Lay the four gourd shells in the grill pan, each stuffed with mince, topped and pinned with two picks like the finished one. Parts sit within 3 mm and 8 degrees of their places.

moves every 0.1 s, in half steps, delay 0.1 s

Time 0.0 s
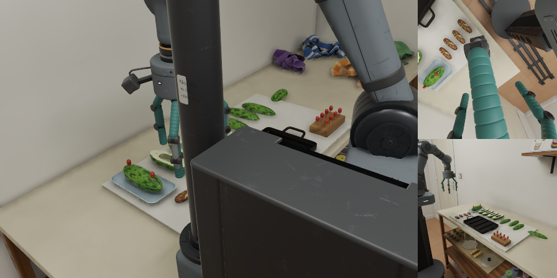C531 R489600409499600499575500434128e541506390

hold
B501500502
B502500507
B504500514
B507500521
B510500528
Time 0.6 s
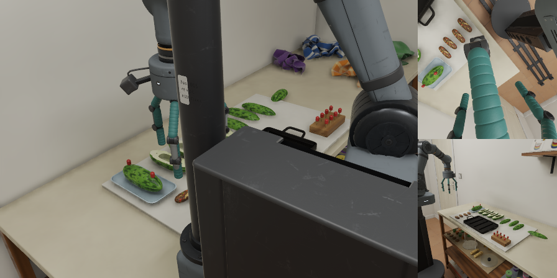C531 R488600408499600499577500436128e540506391

B513500535
B515499541
B518498547
B520498553
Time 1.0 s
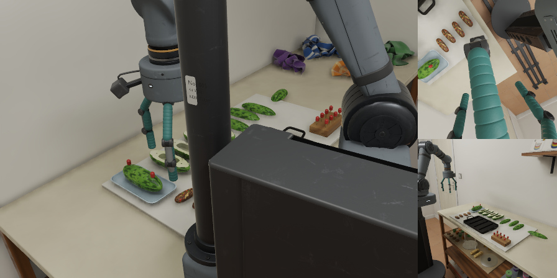C531 R484600406500600499583500444128e538506394

B523497558
B525495563
B528493568
B530491572
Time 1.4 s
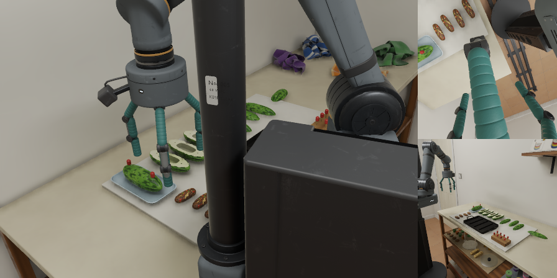C531 R479600402500600499591500459128e535506399

B531489575
B533486578
B534484581
B534481584
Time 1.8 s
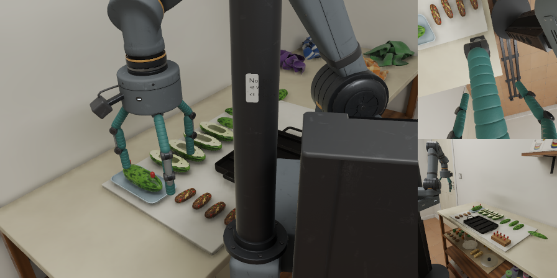C531 R478600395500600499598500480128e532506405

B533478585
B532476585
B531474585
B529472585
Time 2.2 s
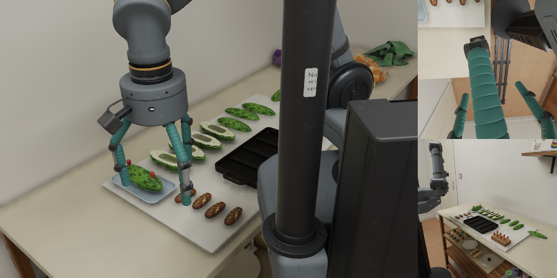C531 R482600386500600499600500505128e532506409

B527470584
B525470583
B522470580
B518470578
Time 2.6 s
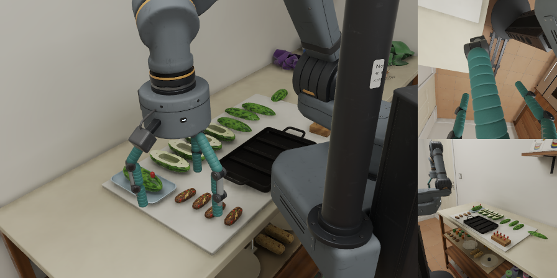C531 R492600376501600499595500530128e534506411

B515470575
B513472571
B511474566
B508476561
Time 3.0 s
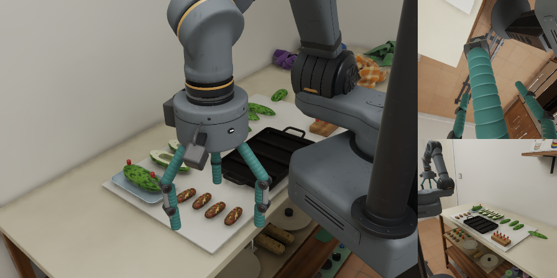C531 R505600366501600500586500551128e539506410

B506478556
B505480551
B504483545
B502485539
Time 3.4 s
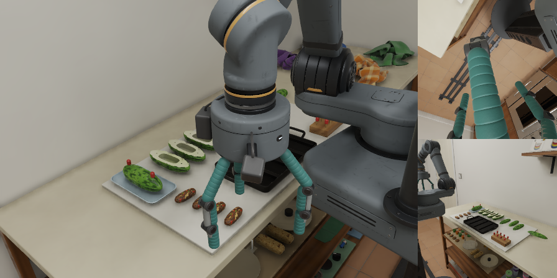C531 R516600360501600500577500563128e543506408

B501488532
B501491525
B501494518
B500496512
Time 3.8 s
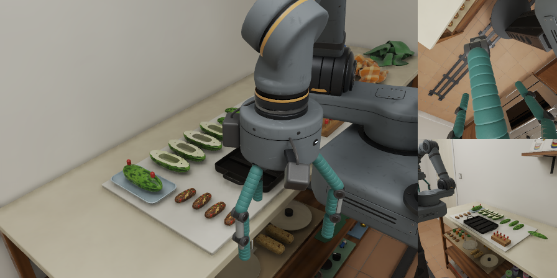C531 R525600355501600500570500571128e546506406

hold
hold
hold
hold
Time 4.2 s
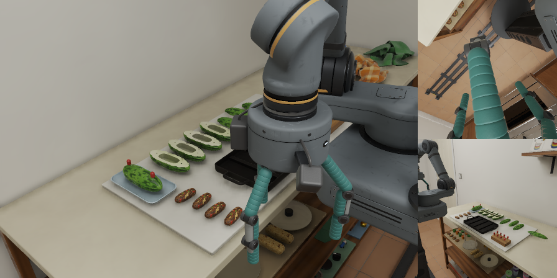C531 R527600354501600500568500573128e547506406

hold
hold
hold
R500510500e500510500
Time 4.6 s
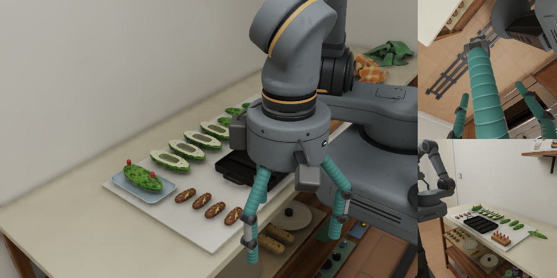C531 R527600354501600499568500573128e547506406

R500528500e500526500
R500542500e500540500
R500546500e500544500
R500542500e500544500
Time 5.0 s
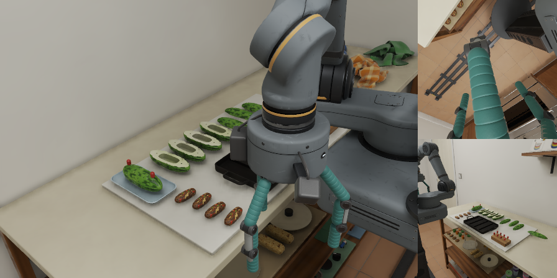C531 R527606354501600500568500573128e547511406

R500532500e500538502
hold
R500504500
hold
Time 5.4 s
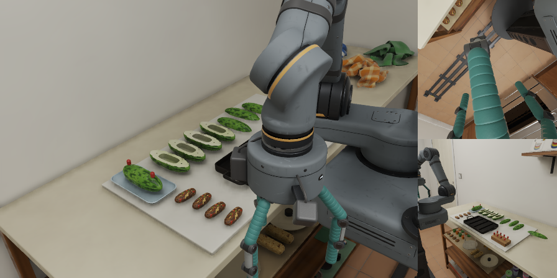C531 R527612354501600499568500573128e547519406

hold
hold
R496502519500500500460
R490506541500500500460
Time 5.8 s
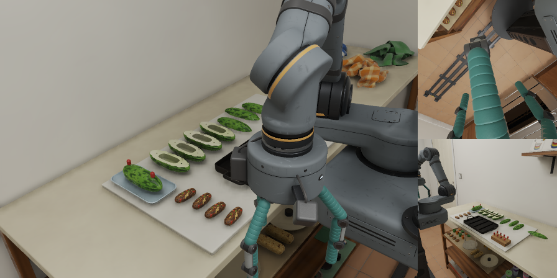C531 R527612354501600499568500573128e547518406

R478508565500500500460
R469510580500502500460
R460512587500502500460
R455512592500500500460
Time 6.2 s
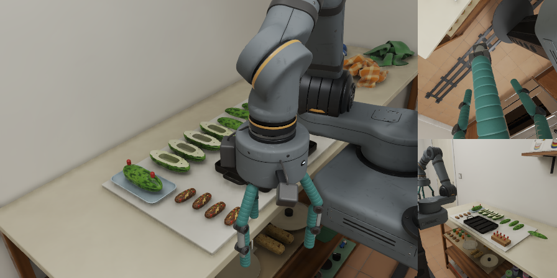C531 R524614364501600499568500573109e548517415

R462512599502500500460
R471512603502502500460
R482512605502502500460
R488512606502500500461
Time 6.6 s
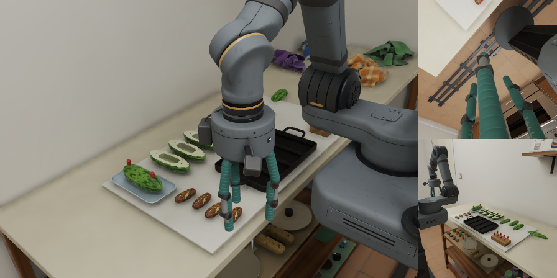C531 R515616384501600499568500573073e549516426

R494512605
R500512606
R504512605
R508512604
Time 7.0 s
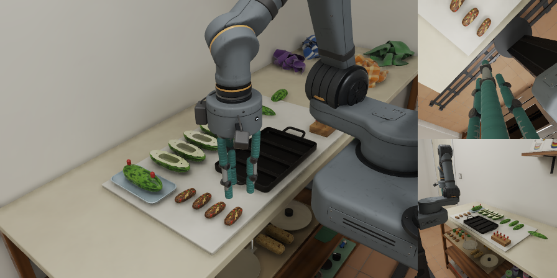C531 R513620410501600499569500573032e554514437

R509512606502502500500
R509512606
R504514605
R500514606
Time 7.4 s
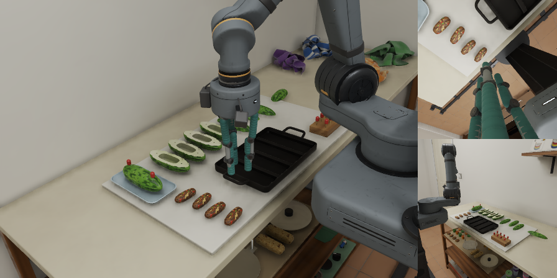C531 R514622430501600499569500572030e560514446

R495514607
R490514606502502502500
R486514605
R486514605
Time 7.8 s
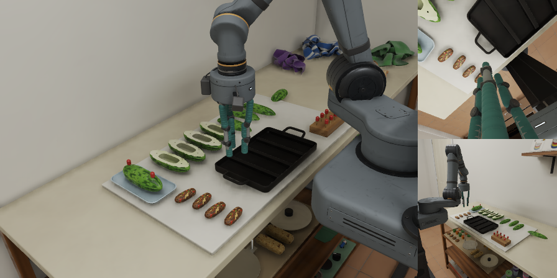C531 R513625456501600499570500572030e559516454

R486512605502500500500
R486512605
R486514605
R484514605502502502500
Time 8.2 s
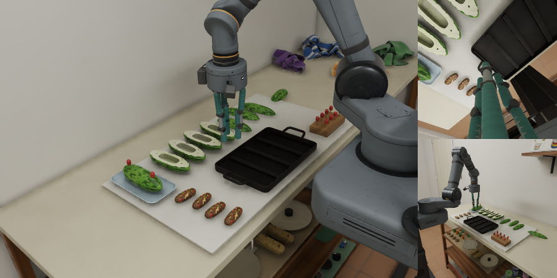C531 R510628478501600499570500572030e555519464

R484514605
R484514605
R484514605
R484512603
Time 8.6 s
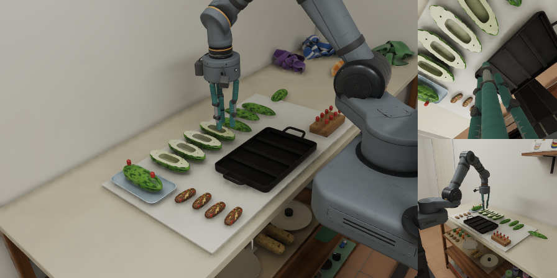C531 R507631501500600499570501571030e550526476

R484516603
R485520601502502500500
R487524590
R488524572
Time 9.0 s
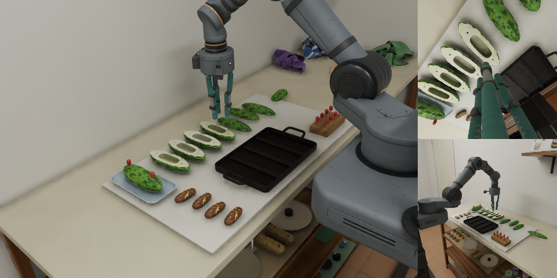C531 R504635523501600499571500571030e544536489

R493524546
R494522522
R496514509
hold
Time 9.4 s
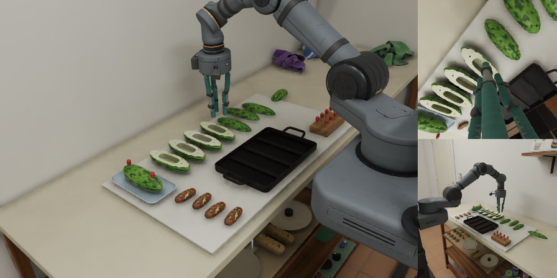C531 R503640534501600499571500570030e541544496

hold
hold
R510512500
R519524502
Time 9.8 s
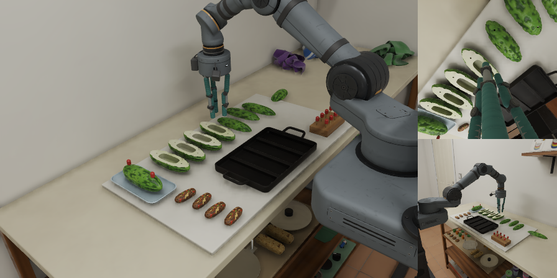C531 R503640535500600500571500570030e541544496

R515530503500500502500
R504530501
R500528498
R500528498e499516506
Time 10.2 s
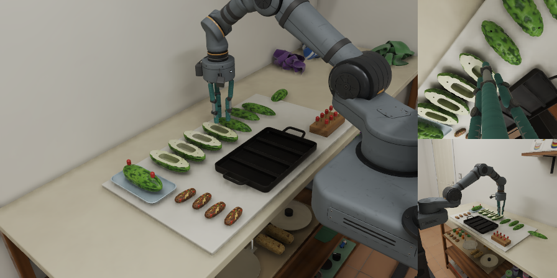C531 R505646535500600500571500570030e542545498

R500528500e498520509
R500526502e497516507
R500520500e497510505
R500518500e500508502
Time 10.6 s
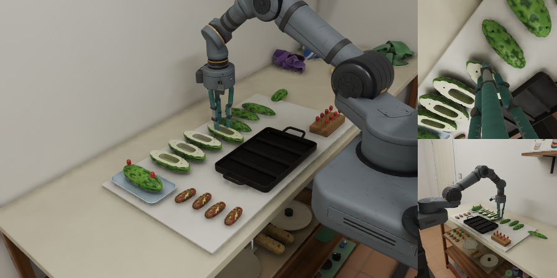C531 R505651535499600500571500570030e541549499

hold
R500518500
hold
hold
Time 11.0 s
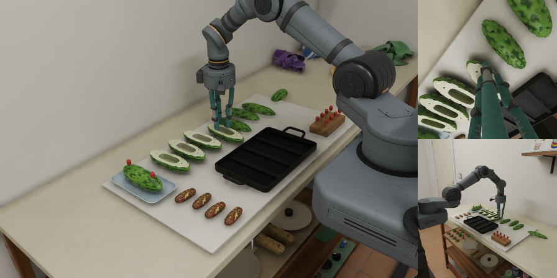C531 R505651535499600500571501570030e542549499

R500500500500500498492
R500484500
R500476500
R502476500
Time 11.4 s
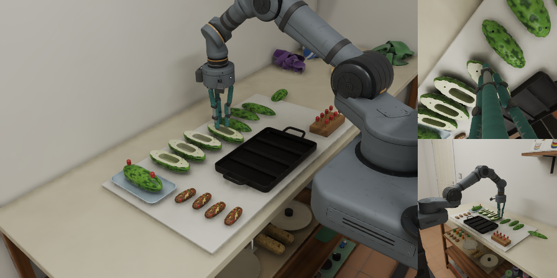C531 R505650535500600499571501570022e542548499

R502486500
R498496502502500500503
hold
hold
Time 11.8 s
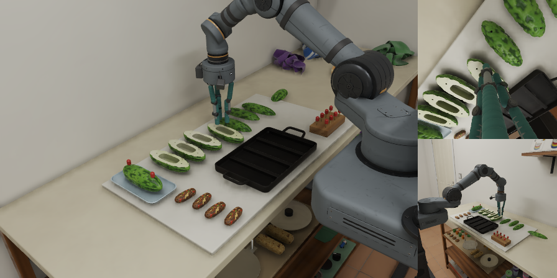C531 R505647535500600500571500570025e542546498

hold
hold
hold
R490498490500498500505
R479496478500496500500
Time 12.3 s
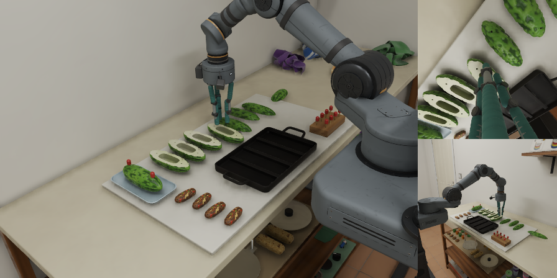C531 R505647535500600500571500570025e542546498

R466496462500494500500
R459496455500494500500
R459496455500492500500
R464498462500492500500
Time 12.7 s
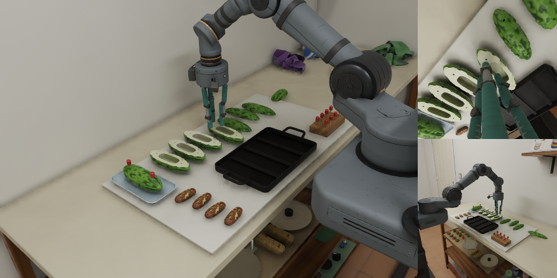C531 R499646528500600500568500573030e538545494

R475504474
R483508485498496500500
R493506493
hold
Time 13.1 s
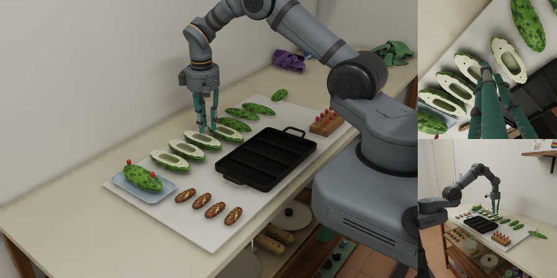C531 R493647522500600500565500576030e534545491

hold
hold
R500508500
R502516500
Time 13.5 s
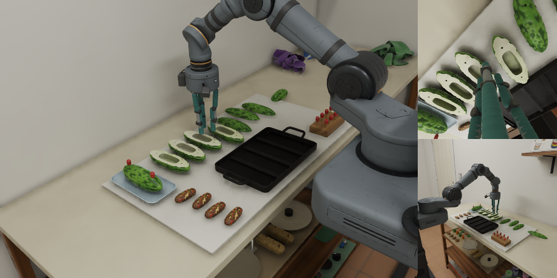C531 R493647522500600500565500576030e534545491

R502526500
R502530500
R500524500
R500514500
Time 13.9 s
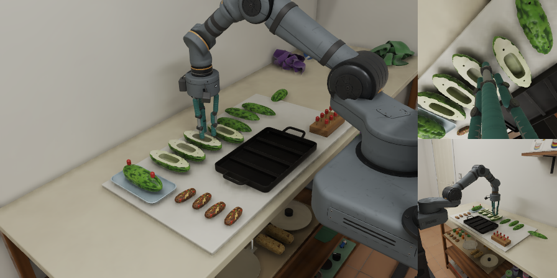C531 R493652522500600500565500576030e533548492

hold
hold
hold
R500500500500498500487
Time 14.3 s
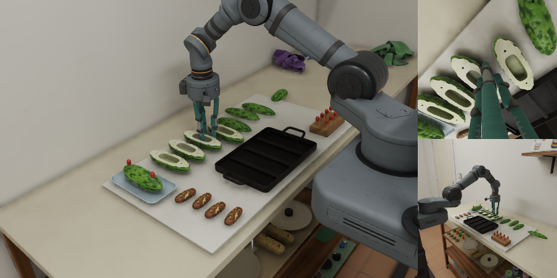C531 R493654522500600500565500576030e533549492

hold
hold
hold
hold
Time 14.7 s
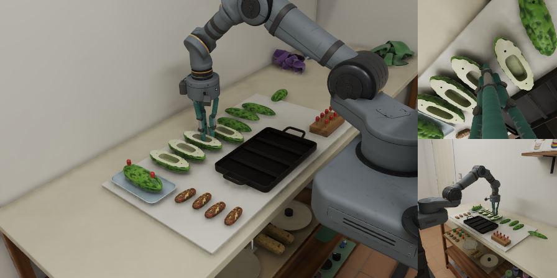C531 R493654522500600500564500577019e533549492

hold
R500492500
R500478500
R506466491
R517460474500502500500
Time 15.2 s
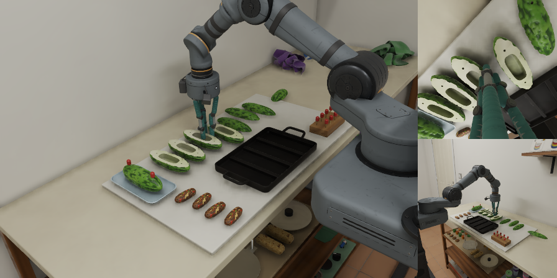C531 R493652522500600500564500577018e534547491

R532462455
R545470436
R553480426
R554486424
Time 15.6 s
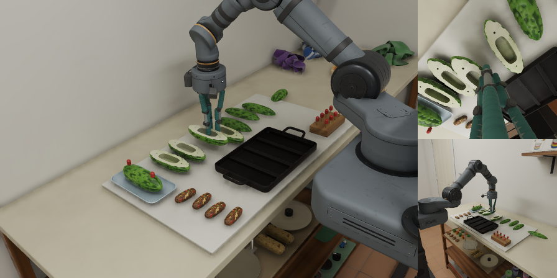C531 R498645515499600500565500576018e540537485

R554490422
R554492422e545468461
R556494422498502498500
R556496422
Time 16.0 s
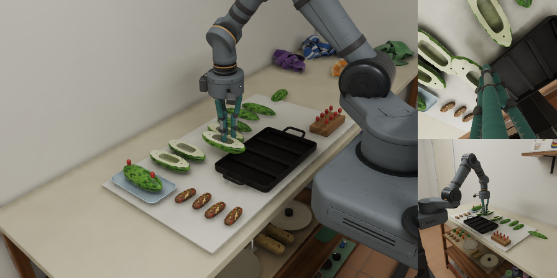C531 R511642496499600501565500576018e550528476

R551502427
R543508437
R532512455498502498500
R517516474
